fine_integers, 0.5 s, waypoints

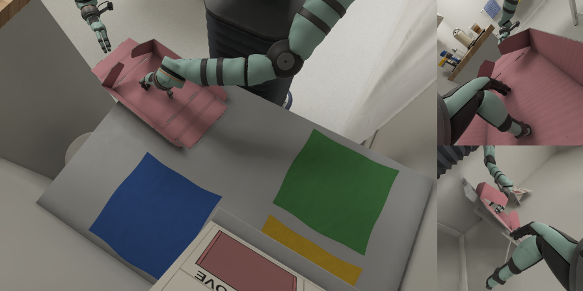R 322 -468 774, 37 49 -79, 47 63 62, 81, tips 13 -11 103, 17 87 105, 3 90 105. L 400 -164 814, 1 -1 -100, -7 100 -1, 76, tips 14 3 104, 18 -86 105, 3 -86 104. Base. Camera 718 282 1598, -30 -21 -93, -51 86 -3
32207,-46822,77425,8783,26432,9136,8060,1290,-1074,10318,1747,8725,10486,331,8984,10517,39998,-16411,81359,-1131,31338,-132,7565,1397,255,10375,1763,-8583,10498,325,-8558,10441,0,0,0

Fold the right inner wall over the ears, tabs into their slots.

32714,-45130,78451,8155,26805,9227,8060,1291,-1097,10367,1739,8928,10440,330,8972,10475,40049,-16220,80588,-1169,31368,51,7446,1321,146,10377,1767,-8584,10497,336,-8551,10568,8,7,1
